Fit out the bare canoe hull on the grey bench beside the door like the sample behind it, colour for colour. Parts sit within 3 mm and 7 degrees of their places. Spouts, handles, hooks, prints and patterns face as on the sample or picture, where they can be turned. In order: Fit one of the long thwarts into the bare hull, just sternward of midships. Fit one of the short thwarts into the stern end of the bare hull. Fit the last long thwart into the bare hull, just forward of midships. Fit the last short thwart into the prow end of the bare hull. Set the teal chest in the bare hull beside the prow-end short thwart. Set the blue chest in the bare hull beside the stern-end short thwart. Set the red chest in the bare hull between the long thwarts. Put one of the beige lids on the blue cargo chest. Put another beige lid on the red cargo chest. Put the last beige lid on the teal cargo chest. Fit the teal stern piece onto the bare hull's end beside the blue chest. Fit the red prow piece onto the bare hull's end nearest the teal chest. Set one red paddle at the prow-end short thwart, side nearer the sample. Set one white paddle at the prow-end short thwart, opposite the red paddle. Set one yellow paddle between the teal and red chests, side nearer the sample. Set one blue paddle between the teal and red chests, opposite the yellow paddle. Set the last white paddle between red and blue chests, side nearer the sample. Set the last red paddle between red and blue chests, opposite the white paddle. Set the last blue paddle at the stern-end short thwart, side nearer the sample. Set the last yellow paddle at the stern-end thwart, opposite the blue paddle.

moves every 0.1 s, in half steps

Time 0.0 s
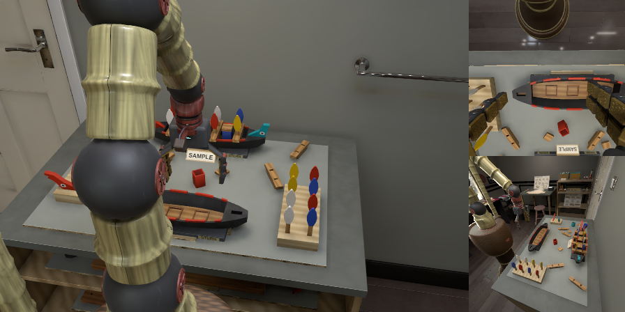C537 R473679464500600500401500515132e466540385

R502498498
B503497500
B510490500
B520482500
B528475500
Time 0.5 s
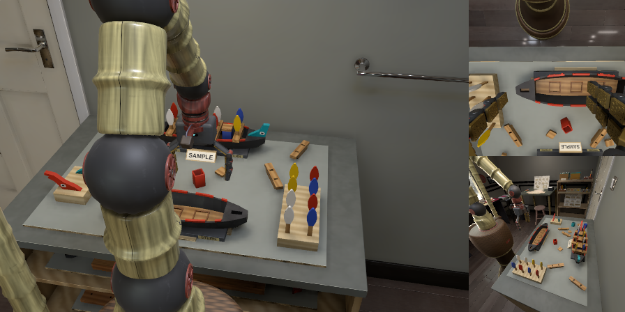C537 R478679468500600501401500515132e471540389

B531471500
B531471500
B528475500
R494492490 B520482500
B510491500
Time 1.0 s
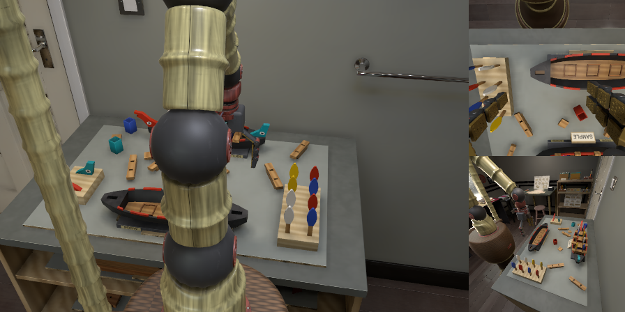C537 R494679481500600500401500515132e486540401

hold
hold
hold
hold
hold
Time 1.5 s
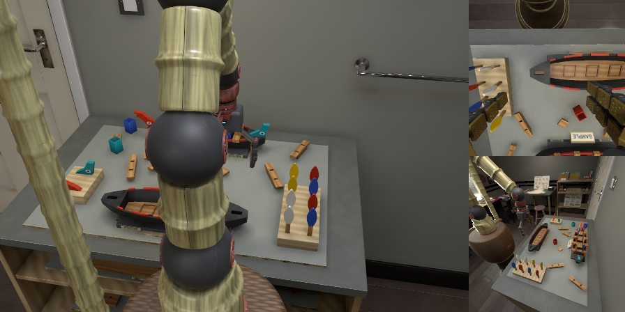C537 R493679480500600500401500515132e486540402

hold
hold
hold
R512494512500498500460
R525492533500494500460
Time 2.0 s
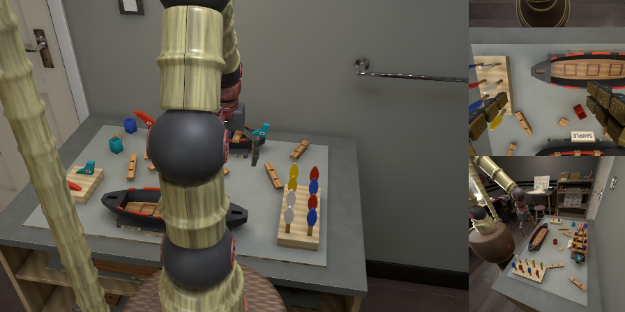C537 R495678482500600500401500514132e487540403

R542496559500492500460
R555502574500490500500
R561510584500488500500
R561514586502488500500
R561522584502488498460
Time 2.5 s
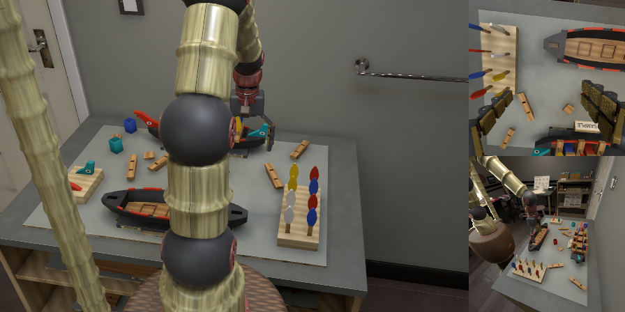C537 R507680502499600499400499505119e493547420

R559528580504488498460
R557536578504488498460
R555542576502486500460
R553552574502486500460
R550562570502488498460
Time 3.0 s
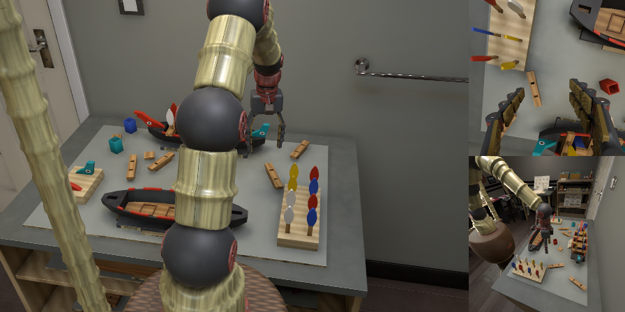C537 R524693526499600499400499492078e502562441

R544572563504488498460
R538578555504488498466
R529580541502488500500
R521578531502488500500
R513570518504490498500
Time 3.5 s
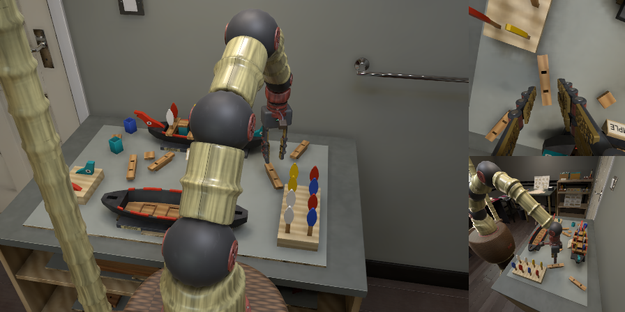C537 R532715539499600499402499481040e509581457

R506558508504492498500
R500540502
R498526498502498500500
R500512498
hold
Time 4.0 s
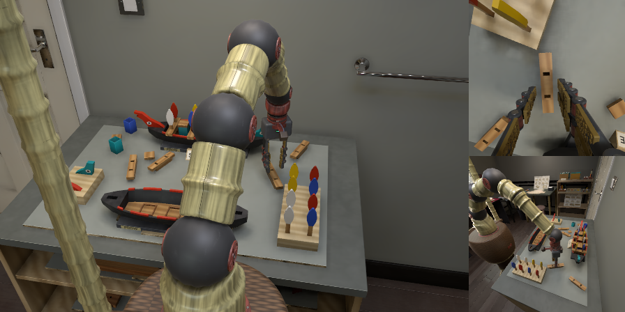C537 R533724540500600500403500478040e510587461

hold
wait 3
R498494496
hold
hold
hold
